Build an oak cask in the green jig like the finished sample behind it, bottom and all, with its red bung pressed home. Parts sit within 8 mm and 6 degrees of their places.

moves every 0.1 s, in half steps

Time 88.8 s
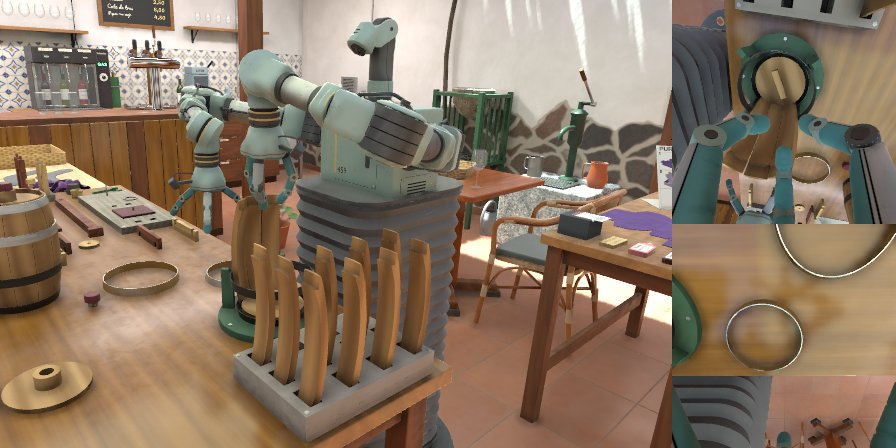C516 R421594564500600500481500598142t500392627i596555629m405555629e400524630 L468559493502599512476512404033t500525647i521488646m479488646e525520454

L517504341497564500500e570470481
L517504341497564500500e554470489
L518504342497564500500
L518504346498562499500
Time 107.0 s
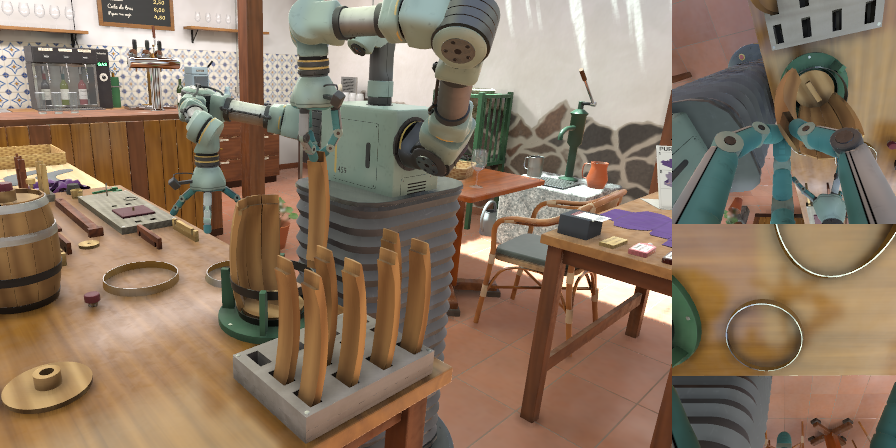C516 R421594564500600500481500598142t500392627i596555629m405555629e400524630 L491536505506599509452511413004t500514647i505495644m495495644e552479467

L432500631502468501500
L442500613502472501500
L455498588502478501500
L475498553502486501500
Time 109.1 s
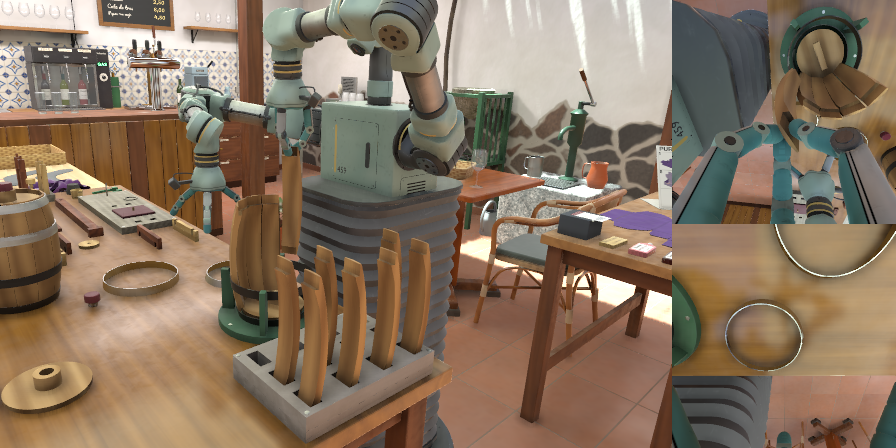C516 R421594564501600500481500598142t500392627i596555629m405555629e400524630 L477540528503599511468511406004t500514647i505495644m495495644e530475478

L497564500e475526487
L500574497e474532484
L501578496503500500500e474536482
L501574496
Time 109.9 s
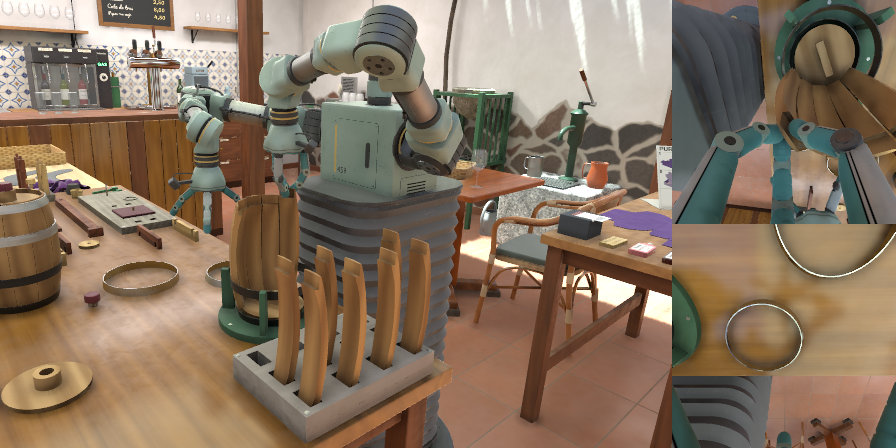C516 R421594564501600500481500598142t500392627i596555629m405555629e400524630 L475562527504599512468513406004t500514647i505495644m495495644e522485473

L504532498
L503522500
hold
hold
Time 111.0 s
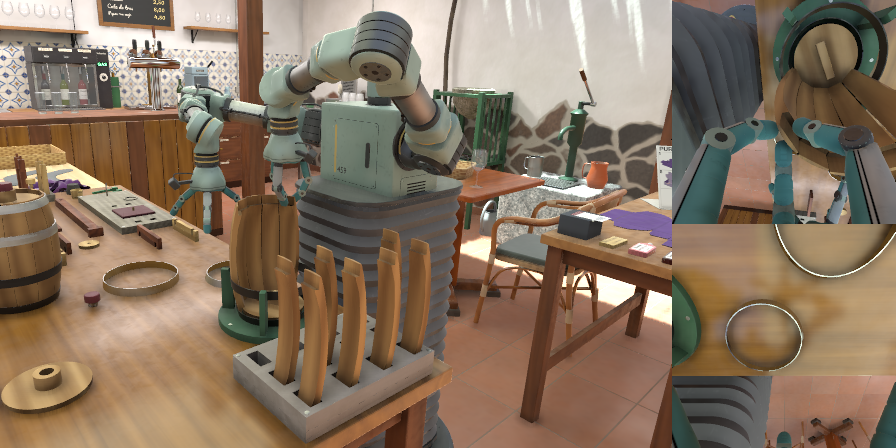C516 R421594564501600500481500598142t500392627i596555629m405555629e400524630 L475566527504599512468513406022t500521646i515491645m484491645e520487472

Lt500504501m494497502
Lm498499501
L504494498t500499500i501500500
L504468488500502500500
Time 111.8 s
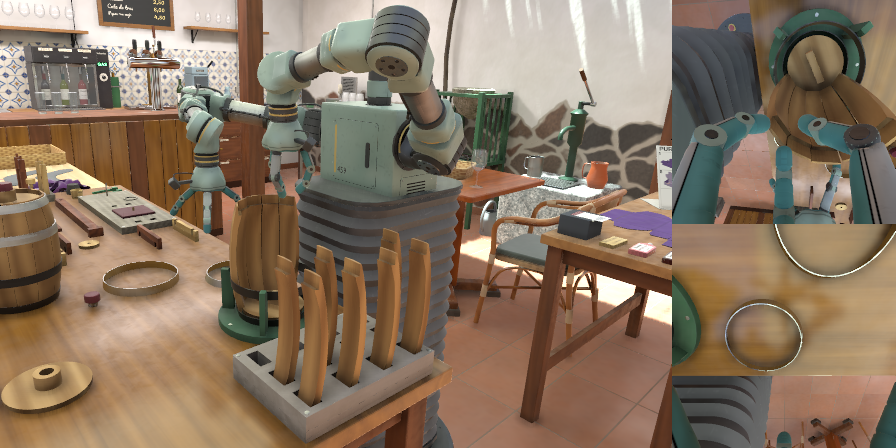C516 R421594564501600500481500598142t500392627i596555629m405555629e400524630 L476559518505599512462513408033t500525647i521488646m479488647e528486469

L520498343500526500500
L519502340499526502500
L520504343497526500500
L520504343497526500500
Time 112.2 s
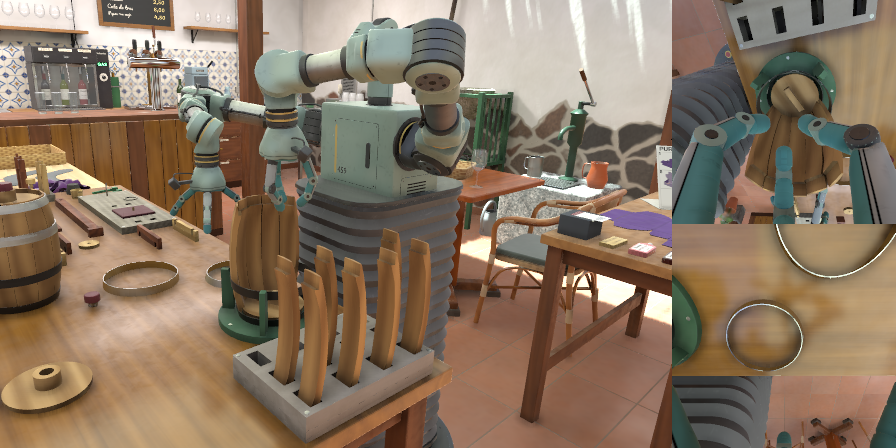C516 R421594564501600500481500598142t500392627i596555629m405555629e400524630 L479559490506599512449513415033t500525647i521488646m479488647e542490461

L520504343497528500500
L518504342497528500500e526514487
L518504342497528500500
L517504343497526500500
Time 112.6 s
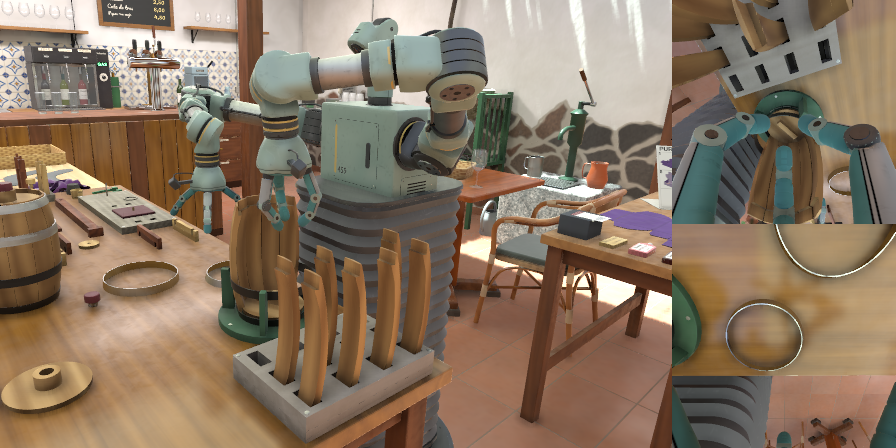C516 R421594564500600500481500598142t500392627i596555629m405555629e400524630 L481560466507599510438512423033t500525647i521488646m479488647e548493458

L517502351497526500500e493530485
L515502371497524500500e485532487
L512502399497518500500
L509500438497512500500
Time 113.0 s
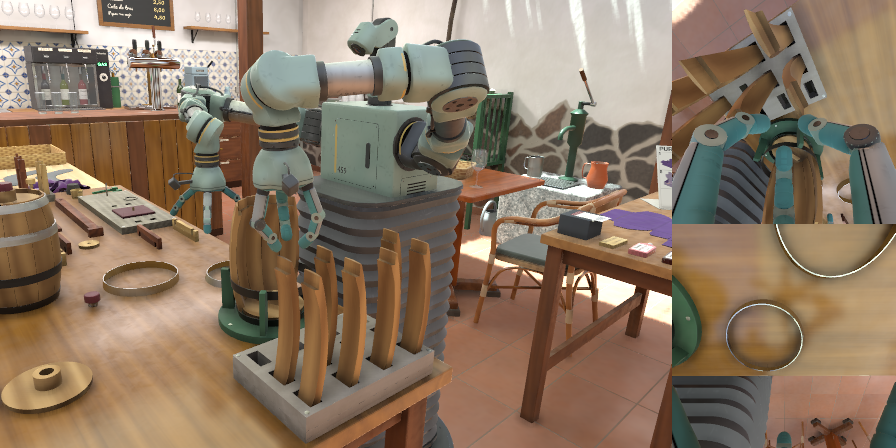C516 R421594564500600500481500598142t500392627i596555629m405555629e400524630 L484561441508599509427512432033t500525647i521488646m479488647e547498455

hold
hold
hold
hold
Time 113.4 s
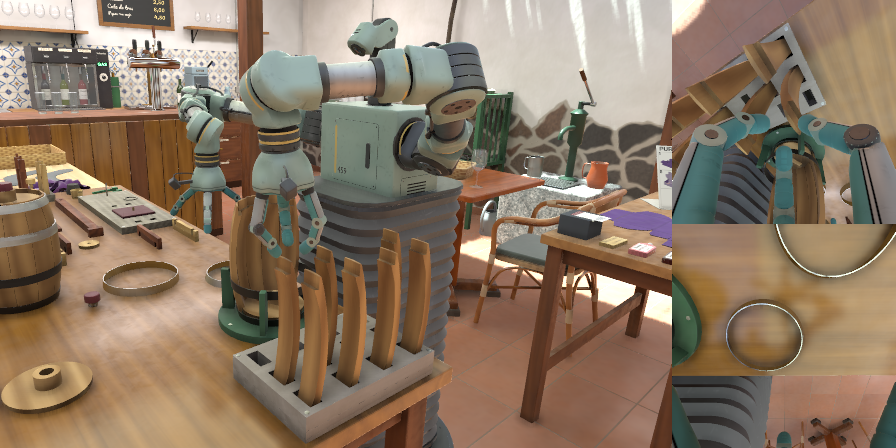C516 R421594564500600500481500598142t500392627i596555629m405555629e400524630 L485561436508599508425511435033t500525647i521488646m479488647e547498455

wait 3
L500498503
hold
hold
L500512503t500495500i496502500m505503500
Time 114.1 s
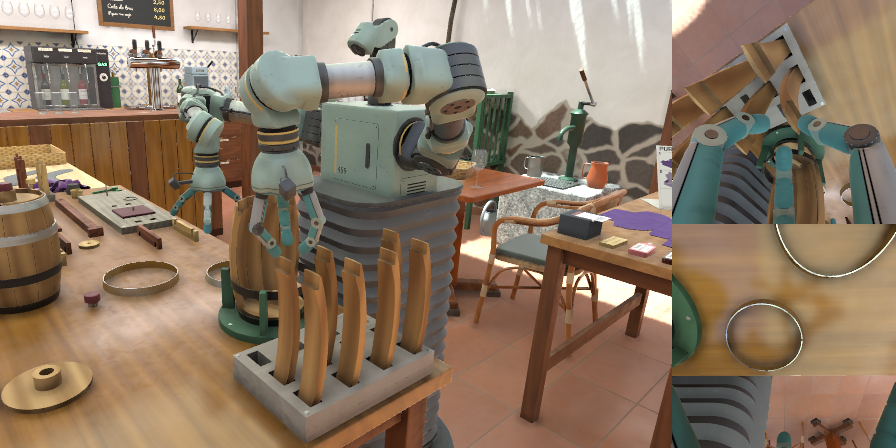C516 R421594564500600500481500598142t500392627i596555629m405555629e400524630 L484561436508599507425511435033t500524647i521488646m479488647e546498455

L500526503
L500536503t500495500i496502500m505503500
L500536503t500495500i496502500m505503500
L499524502t500495500i496502500m505503500
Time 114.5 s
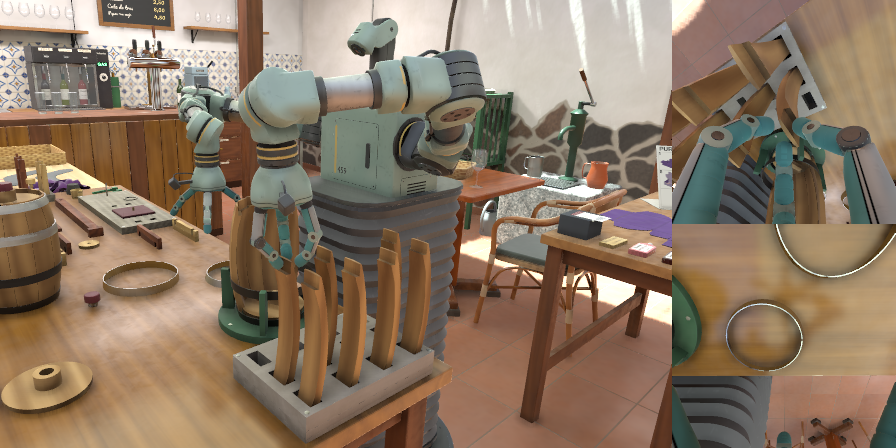C516 R421594564501600500481500598142t500392627i596555629m405555629e400524630 L484567436508599507425511435020t500517647i517491647m485491647e546501454

Lt500495500i496502500m505503500
L500500503500500500500t500495500i496502500m505503499
Lt500495500i496502500m505503499
Lt500501500i496502500m501501499
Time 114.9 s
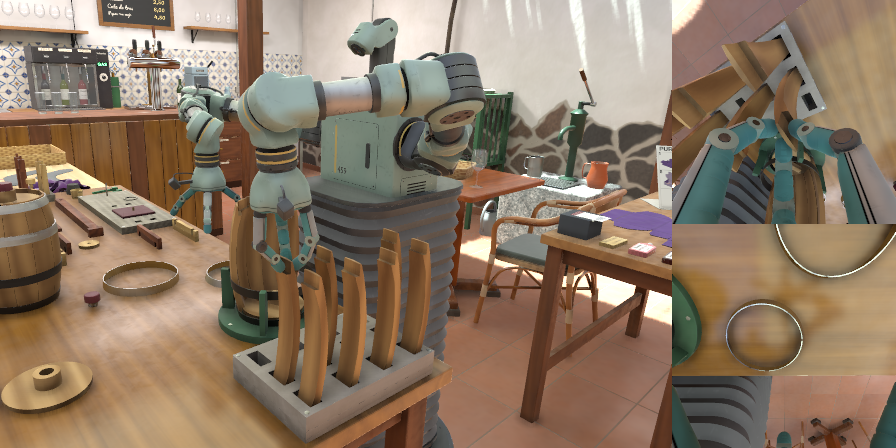C516 R421594564500600500481500598142t500392627i596555629m405555629e400524630 L484568436508599507425511435012t500514647i513492647m489493647e546502454

Li495503500
Lt500494497i495503497m506504497
Lt500484493i487508491m516509491
Lt500477488i480512485m523514484
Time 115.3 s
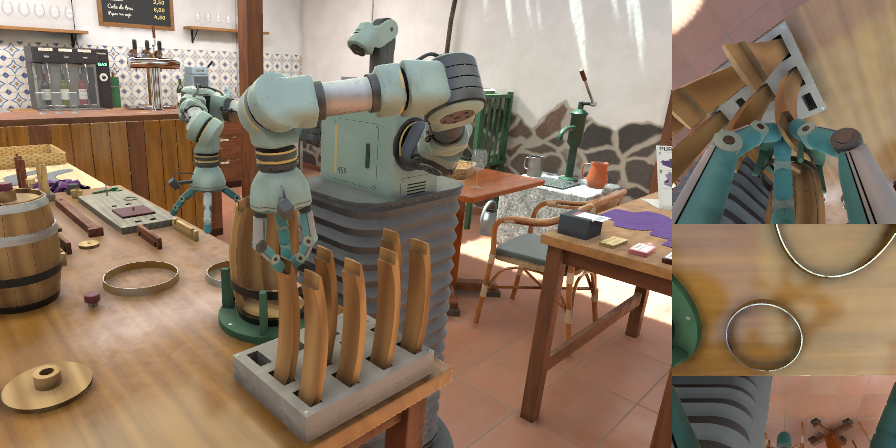C516 R421594564500600500481500598142t500392627i596555629m405555629e400524630 L484568436508599507425511435006t500514647i507494645m493494645e546502454

Lt500475486i481514485m521515483
Lt500476486i480514483m521515482
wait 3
Li481514484
hold
L502490504
L502482504
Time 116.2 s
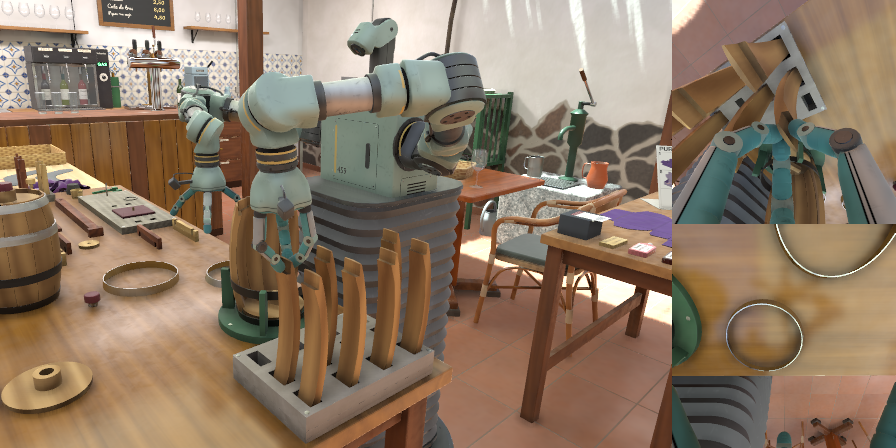C516 R421594564501600500481500598142t500392627i596555629m405555629e400524630 L484568436508599507425511435004t500514647i506494644m495494645e546502454

L503472502
L503464502
L503438502
L500410503e483470517
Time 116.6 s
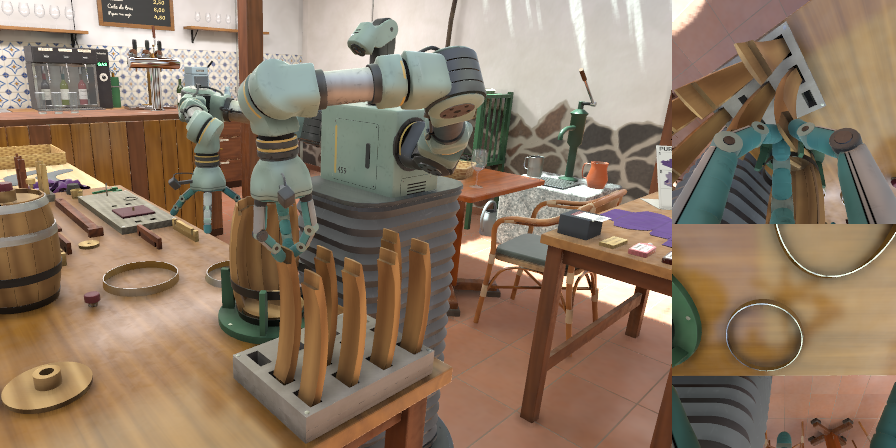C516 R421594564500600500481500598142t500392627i596555629m405555629e400524630 L484564436508599507425511435004t500514647i506494644m495494645e546499455

L498378506501506498500
L495364514501516498500
L487382530500542500500
L479416547500568500500
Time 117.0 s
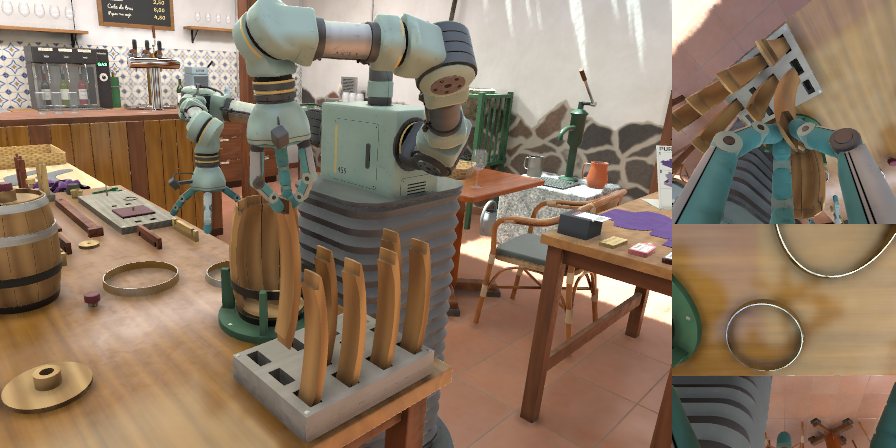C516 R421594564500600500481500598142t500392627i596555629m405555629e400524630 L483542438509599507419512442004t500514647i506494644m495494645e543490461

L473456559500586500500
L471480563500594500500
L469494561500596500500
L469498561500598500500
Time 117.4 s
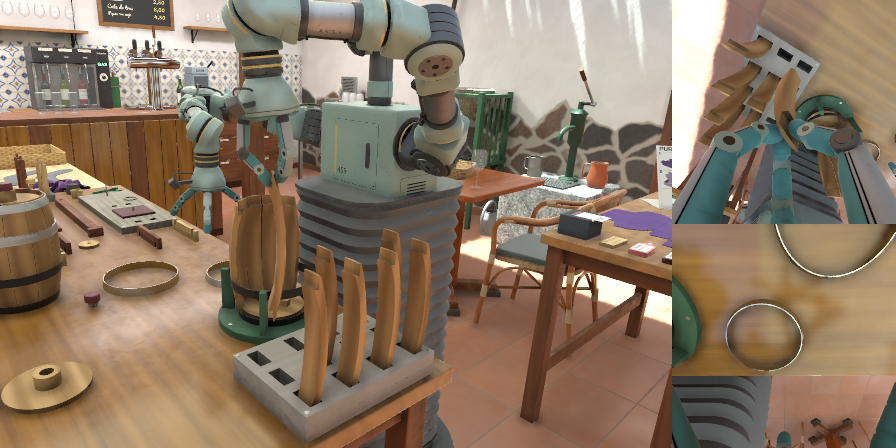C516 R421594564501600500481500598142t500392627i596555629m405555629e400524630 L478537446511599502402512484004t500514647i506494644m495494645e539484466

L471498563500596500500
L471498565502596501500
L471496565502596501500
L471498563502596501500
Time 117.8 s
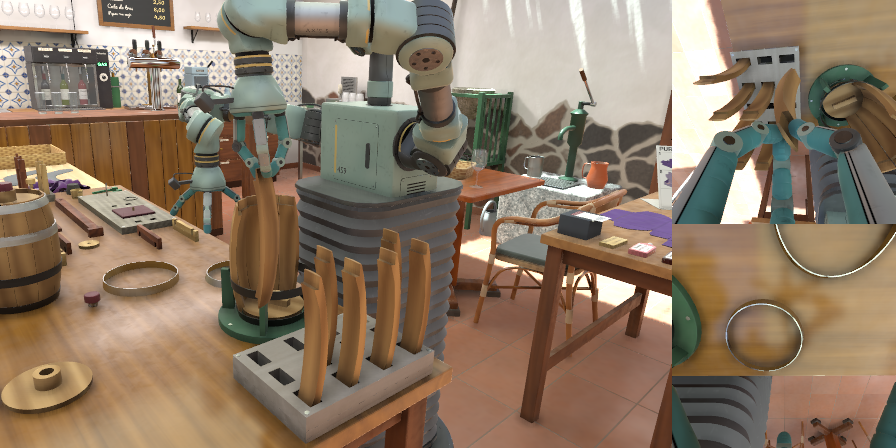C516 R421594564501600500481500598142t500392627i596555629m405555629e400524630 L472537458510599495412512546004t500514647i506494644m495494645e537482468

L471498563500598500500
L471498563500596500500
L471498563502596501500
L471496563502596501500
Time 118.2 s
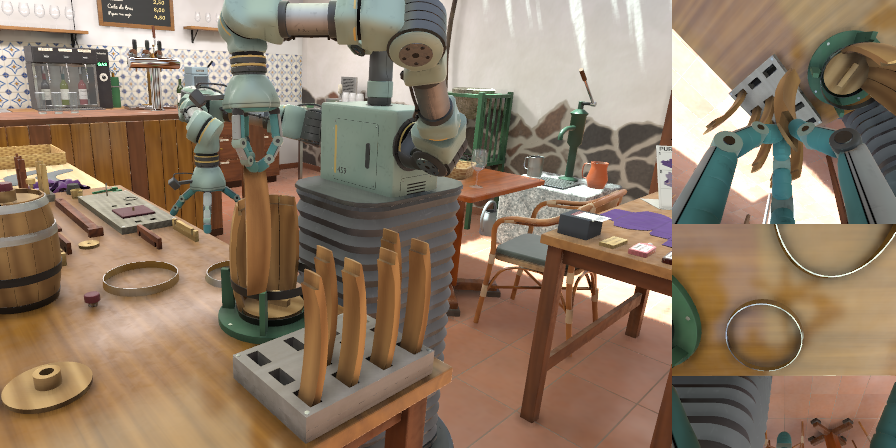C516 R421594564501600500481500598142t500392627i596555629m405555629e400524630 L466537468506599490451512587004t500514647i506494644m495494645e534481470

L472498561502596501500
L472498561500598500500
L472498561500598500500
L472496561500598500500
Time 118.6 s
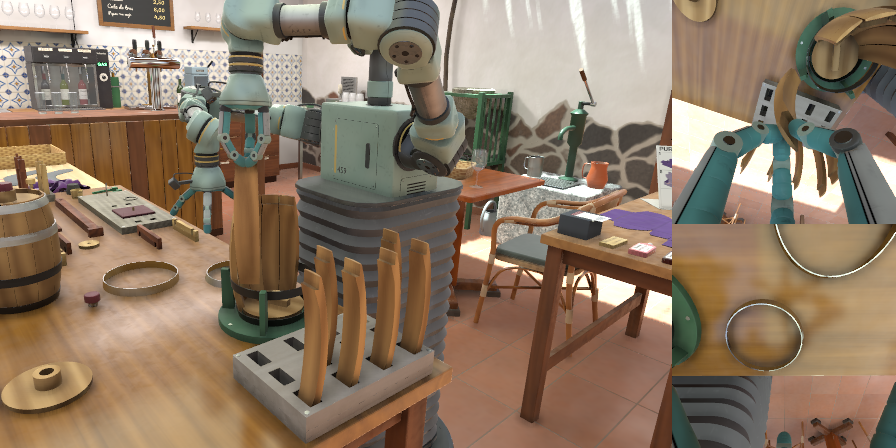C516 R421594564501600500481500598142t500392627i596555629m405555629e400524630 L461537479500599489507511599004t500514647i506494644m495494644e531480472

L472498561502596501500
L473498559502594501500
L476498554502588501500
L479496547500576500500
